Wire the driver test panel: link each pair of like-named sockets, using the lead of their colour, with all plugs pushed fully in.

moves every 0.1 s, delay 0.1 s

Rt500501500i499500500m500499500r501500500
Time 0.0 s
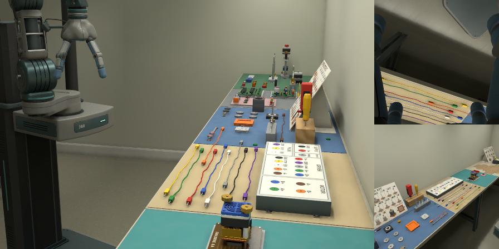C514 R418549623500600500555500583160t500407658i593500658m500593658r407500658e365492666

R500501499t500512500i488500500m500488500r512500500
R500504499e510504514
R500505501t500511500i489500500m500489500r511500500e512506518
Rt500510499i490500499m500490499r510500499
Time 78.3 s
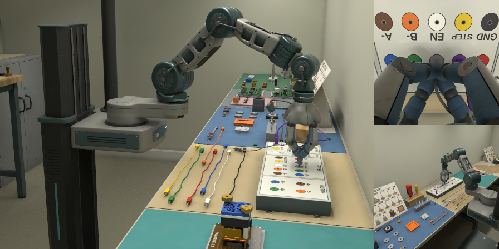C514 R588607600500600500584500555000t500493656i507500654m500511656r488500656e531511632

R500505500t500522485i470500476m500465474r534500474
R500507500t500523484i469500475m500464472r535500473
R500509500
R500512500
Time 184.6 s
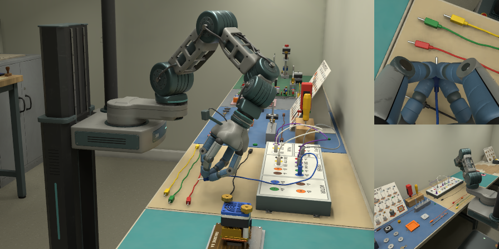C514 R517611563448585491547537580009t500490657i509500657m500518656r482500656e524514615

R500495500500500499500
R502484500500500498500t500501499
R505474501499501494500i497500498m500498499r502500499
R512467501498503489500
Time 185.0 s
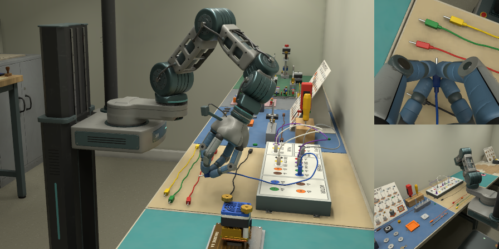C514 R518605563452587491549536579013t500488657i510500657m500520656r480500656e521510618

R517466502498504485500
R521471502498504483500e479482522
R522478502498505482500t500501499
R522485502498505482500
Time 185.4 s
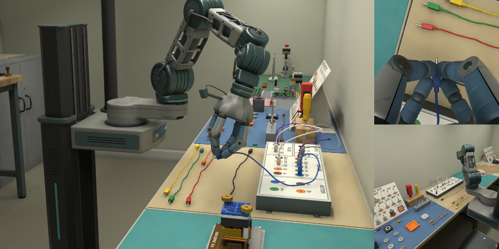C514 R527592564473596490562525575013t500488657i510500657m500520656r480500656e512502626

R522492501499505482500
R523498502499505482500i497500498
R523501503499504482500
R523502502500504482500
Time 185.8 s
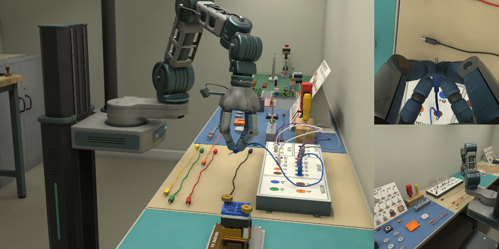C514 R537591565497599489571510570013t500488657i510500657m500520656r480500656e506499630

R523503502500505481500
R523504502501505481500
R524503503501505481500
R524504502501505481500
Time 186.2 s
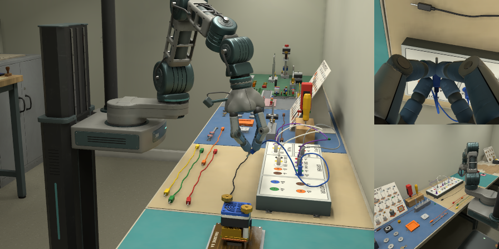C514 R548591566523597489576490564013t500488657i510500657m500520656r480500656e502498630

R524507502501504481500
R524512502502504482500
R522520502502504483500t500501499
R515528501502504485500
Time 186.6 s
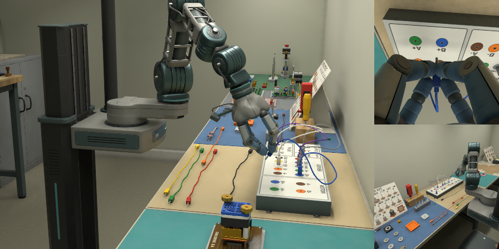C514 R559596567546588488574469559013t500488656i510500657m500520656r480500656e501499626

R508531501502503488500
R503528500
R501521500
R500511500
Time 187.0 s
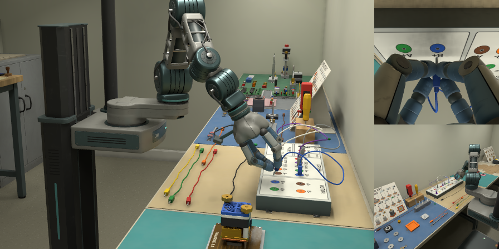C514 R561607567554583489572460557013t500488656i510500657m500520656r480500656e501504618

hold
R499501500i498500498
hold
hold
Ri498500499
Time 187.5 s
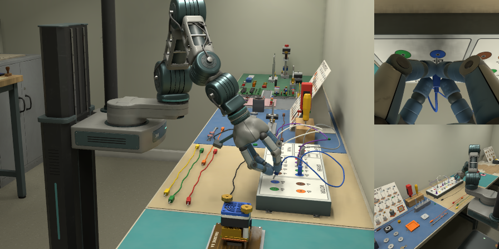C514 R561608567554583489572460557013t500488656i510500656m500520656r480500656e502504618

hold
hold
hold
hold
Ri497500499
hold
hold
hold
hold
hold
hold
hold
hold
hold
Rt500501500
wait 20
R501504501
R501508502499500499500
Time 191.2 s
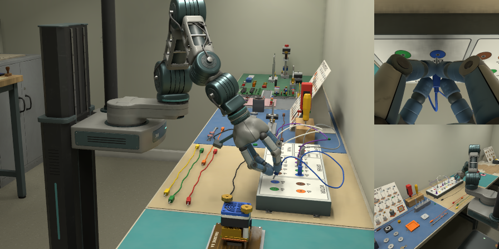C514 R561609567554583489572461557013t500488657i510500657m500520656r480500656e502504618

R503507501
R504503499
R504502499
R503503499500500501500
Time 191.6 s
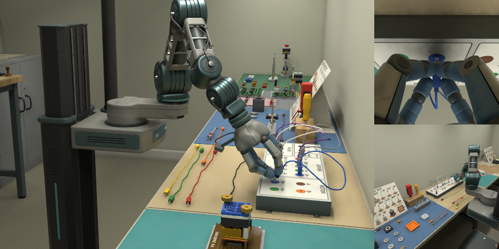C514 R563611567555583488572460557013t500488657i510500656m500520656r480500656e503505617

hold
Rt500510494i485500491m500486493r514500493
Rt500516491i476500485m500478488r522500488
R500499500t500518489i473500481m500477486r523500486
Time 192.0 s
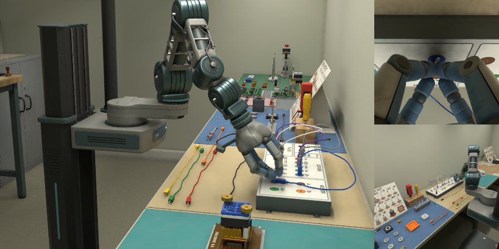C514 R563611567554583488572461557004t500490655i508500655m500512653r489500652e503506616

Rt500499502i501500502m500505505r495500505
Rt500499502i500500502m500505505
Rt500500502r495500505
Rt500504500i496500500m500499502r500500502
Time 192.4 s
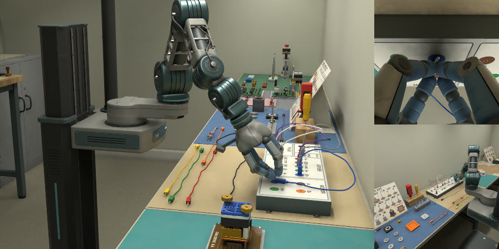C514 R563611567554583488572461557010t500487658i510500658m500516657r485500657e503506617

Rt500505500m500496501r503500501
Rt500506499r504500500
Rm500494500r505500500
R500498500t500495498i507500498m500501499r498500500
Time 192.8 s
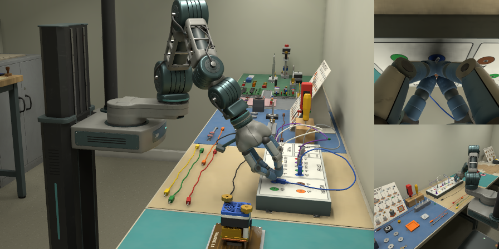C514 R563611567554583488572461557005t500489659i510500659m500513658r487500658e503506617

R500488500t500483499i517500498m500512499r487500500
R500477500501500501500t500485499
R501469499504503506500i512500500
R503466498506505511500i505500500
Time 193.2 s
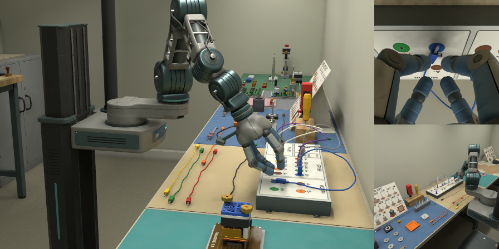C514 R563603567551585489574462555031t500474658i525500657m500524657r476500658e502502621

R504472498507507514500i501500500
R504480498507508514500
R505489498506509515500t500501500i499500500
R505495498506509515500
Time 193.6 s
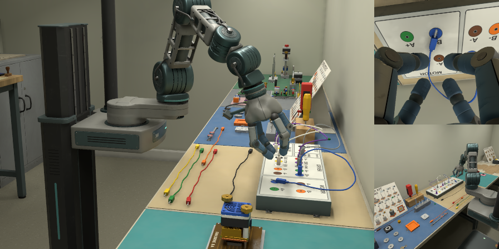C514 R564594566531595493587474542033t500473658i526500658m500525657r474500658e507501624

R505499498506508515500
R505504497505508515500
R505511497504508514500
R505518499503507512500
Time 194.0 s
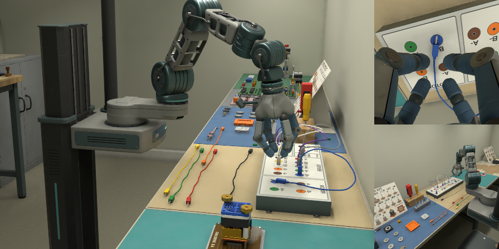C514 R566595565510600498595491530032t500474658i525500658m500525657r474500658e515507619

R503521499502505509500
R501519499501503505500
R501512500500501502500
hold
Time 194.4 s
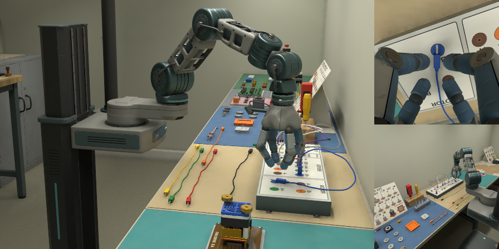C514 R566603565500600500597499524032t500474658i525500658m500525657r474500658e521512615

hold
hold
R500517500500501500500
R500532500500502501500e509515497
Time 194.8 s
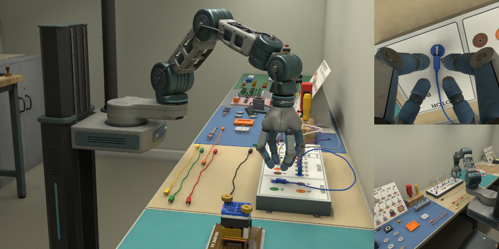C514 R566606565501600500597499524032t500474658i525500658m500525657r474500658e522513615

R500530500e508514498
R500517500t500506500i495500500m500495500r506500500e504507498
R499509499
R500505500t500506500i495500500m500495500
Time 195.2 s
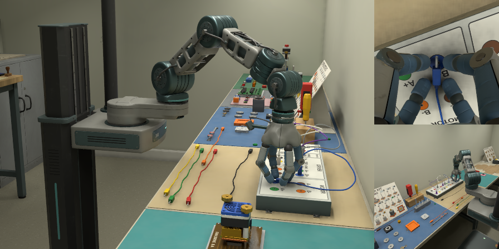C514 R566614565500600500597500523025t500478658i523500658m500522658r478500658e524517614

R501505501t500506500i495500500m500495500r506500500
Rt500506500i495500500m500495500r506500500
Rt500506500i495500500m500500499r501500500
R501505501t500504498i494500497m500493497r507500497
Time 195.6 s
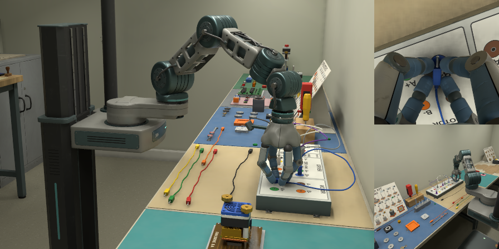C514 R566614565500600499597501522019t500483659i519500658m500520658r480500659e524517614

R501505501t500511493i483500490m500482490r518500490
Rt500518489i473500483m500471483r528500483
R501503501t500519489i472500482m500470482r529500482
Rt500514492i477500486m500472483r529500482
